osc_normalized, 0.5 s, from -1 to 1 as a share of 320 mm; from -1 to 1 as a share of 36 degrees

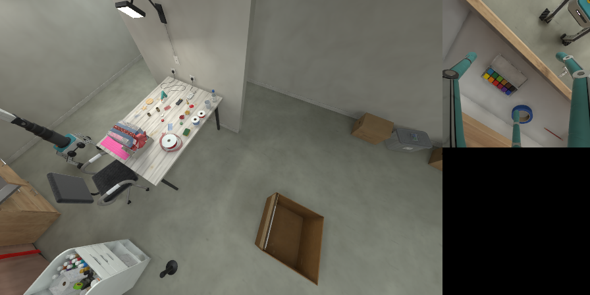R 583 -167 874, 7 -1 -100, -20 98 -2, 175, tips 0 -96 200, 83 48 200, -83 48 199. Base. Camera -303 2773 2297, -36 -26 -89, -49 87 -5

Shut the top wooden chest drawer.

[-0.309, 0.005, -0.013, -0.029, -0.088, 0.353, -1.00, 0.000, 0.000, 0.000, 0.000, 0.000, 0.000, 0.000, 0.000, 0.000, 0.000, 0.000, 0.000]
